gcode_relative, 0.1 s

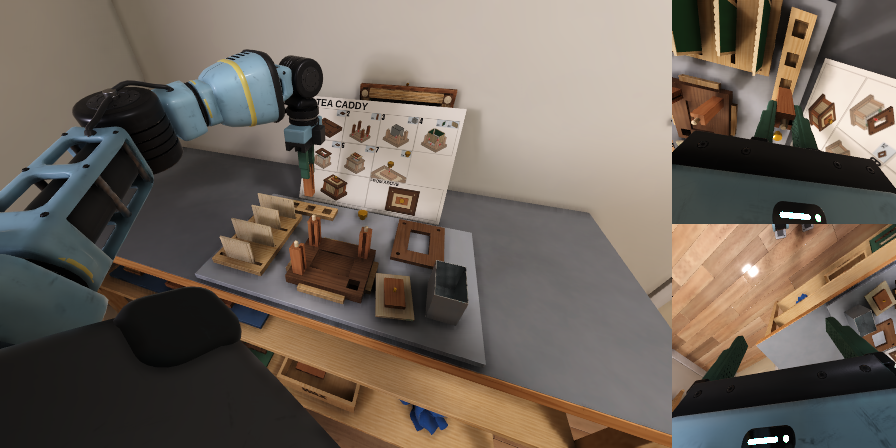R 401 -161 1139, 0 0 -100, 0 100 0, 110. L 591 484 985, 0 0 -100, 92 38 0, 22. Head 40 39. Camera 190 55 1290, 59 50 -64, 64 -77 0

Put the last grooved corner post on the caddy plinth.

T2 G91 G1 X-7.8 Y-14.8 Z11.8 A0.2 B0.1 C5.2 S0.2
